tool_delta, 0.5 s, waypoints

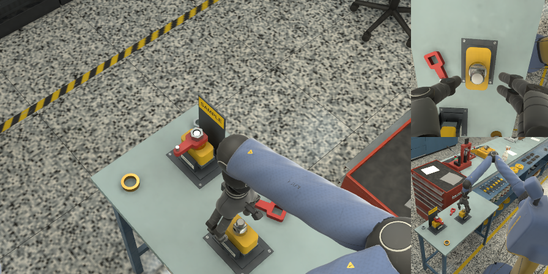R 72 1361 642, 0 100 -1, -75 0 -66, 78, tips 0 -51 177, 15 50 178, -15 50 178. Camera 1496, 0 83 56, 100 0 0

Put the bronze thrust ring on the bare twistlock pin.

R313558508500500500507t500496500i500503500m500503500
